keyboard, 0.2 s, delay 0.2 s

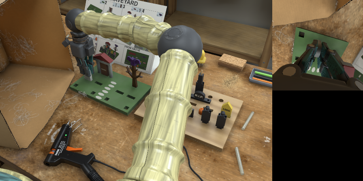R -239 711 954, 0 100 0, 56 0 83, 11. Base. Camera 782, -3 66 75, 100 4 0

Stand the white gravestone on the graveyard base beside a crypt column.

> f1 x5
